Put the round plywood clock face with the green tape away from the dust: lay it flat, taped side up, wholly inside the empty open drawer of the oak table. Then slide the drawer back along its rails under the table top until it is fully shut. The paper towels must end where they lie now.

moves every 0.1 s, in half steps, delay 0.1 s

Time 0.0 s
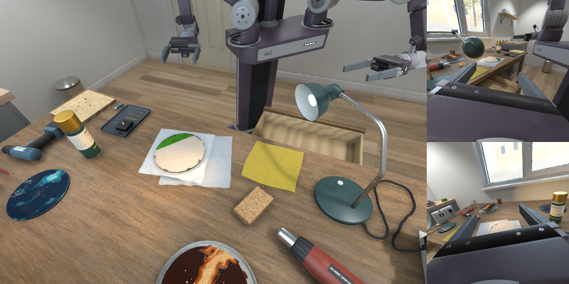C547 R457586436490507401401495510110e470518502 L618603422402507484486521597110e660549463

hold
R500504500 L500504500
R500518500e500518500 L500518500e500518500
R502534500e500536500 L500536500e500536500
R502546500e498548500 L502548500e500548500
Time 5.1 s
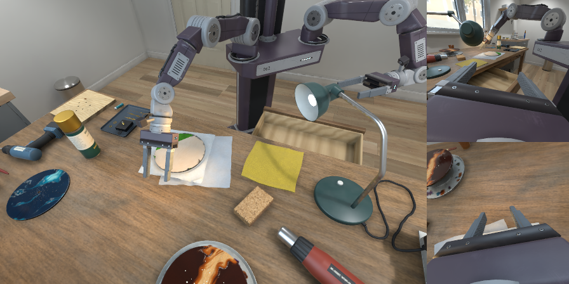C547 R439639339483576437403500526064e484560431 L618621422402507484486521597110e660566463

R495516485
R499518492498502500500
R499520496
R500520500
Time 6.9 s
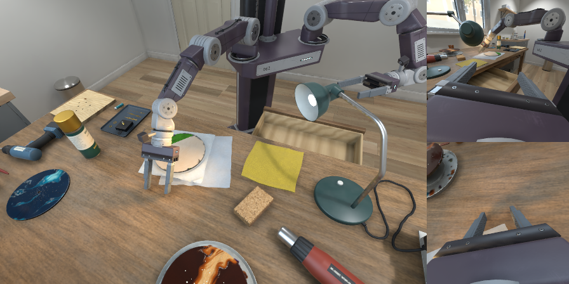C547 R438648336482576437404500528064e484573428 L618621422402507484486521597110e660566463

hold
R500508502
hold
hold
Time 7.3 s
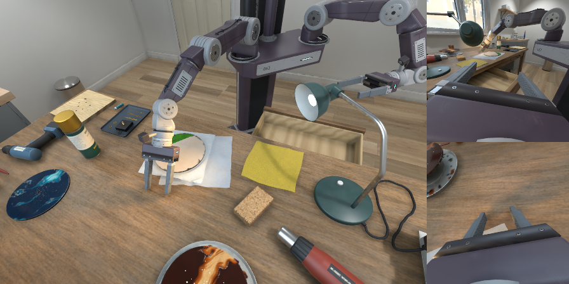C547 R438649336482575437404500528064e484574428 L618621422402507484486521597110e660566463

R500490502
R503474504
R504466510
R509474519
R513486530506500499500
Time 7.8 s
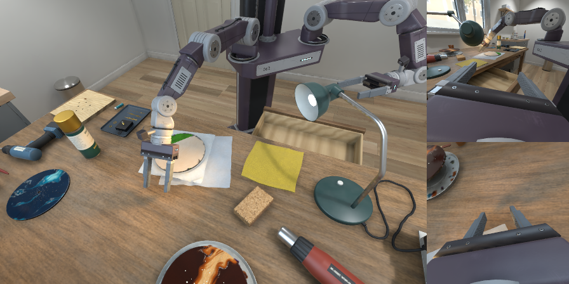C547 R438645336482576437404500528064e484570428 L618621422402507484486521597110e660566463

R517496540514500496500
R520500547519500495500
R522502551521500495500
R519500545519500495500
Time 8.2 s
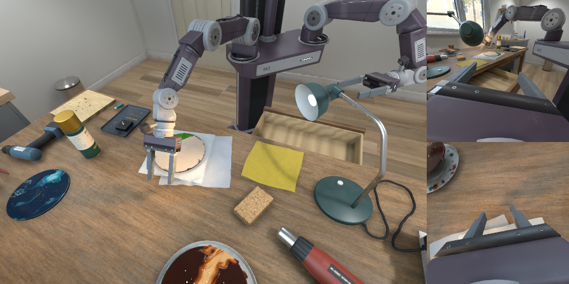C547 R441644344483581443404500528064e485561430 L618621422402507484486521597110e660566463

R516502536515502495500
R510508523
R504514512
R501516504
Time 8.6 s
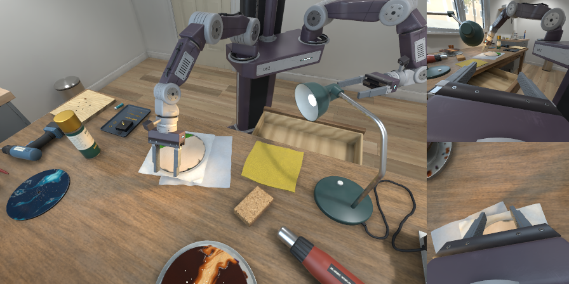C547 R445645351485586452404500528064e486557431 L618621422402507484486521597110e660566463

R501512504
R504504510
R505500517
R507496519
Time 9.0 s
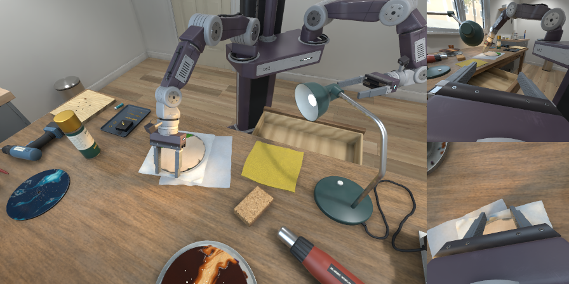C547 R445648352485587452404500528064e486558431 L618621422402507484486521597110e660566463

R507496519
R507498521
R509498521
R511498520
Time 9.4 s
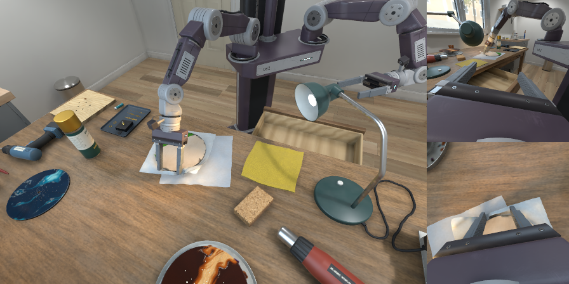C547 R446648356485586452404499528064e486553433 L618621422402507484486521597110e660566463

R511498520
R512498522
R512498522
R512500522
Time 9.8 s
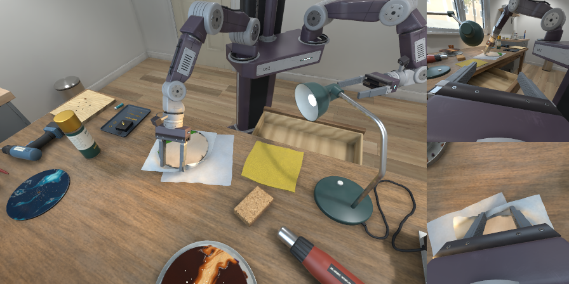C547 R448648359485586452404499528064e487550434 L618621422402507484486521597110e660566463

R511498520
R506498515
hold
hold
